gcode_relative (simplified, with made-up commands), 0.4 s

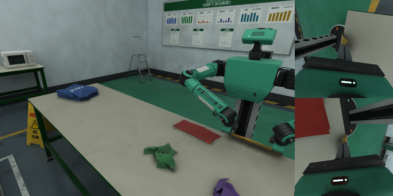R 450 43 849, -57 0 -82, -82 1 57, 2. L 450 297 850, -57 0 -82, 82 -1 -57, 2. Base. Camera 1498 296 1459, -67 -64 -37, -69 72 0

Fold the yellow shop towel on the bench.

T1 G91 G1 X56.6 Y0.3 Z-10.2 A0.0 B3.5 C0.0 S1.1
T2 G91 G1 X57.0 Y-0.4 Z-11.2 A0.1 B3.4 C0.2 S1.8
